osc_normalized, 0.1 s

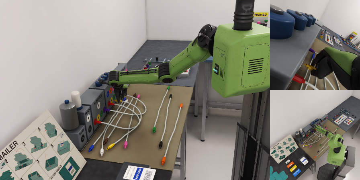R 415 -626 921, 6 -7 -100, -54 -84 3, 8, tips 14 35 124, 24 59 125, 5 57 125, -10 44 55. Base. Camera 648 904 1720, -19 -88 -43, -97 24 -6

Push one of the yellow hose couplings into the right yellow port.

[0.026, -0.014, -0.004, 0.023, -0.007, 0.005, 1.00, 0.000, 0.000, 0.000, 0.000, 0.000, 0.000, 0.000, 0.000, 0.000, 0.000, 0.000, 0.000, 0.000, 0.000, 0.000]
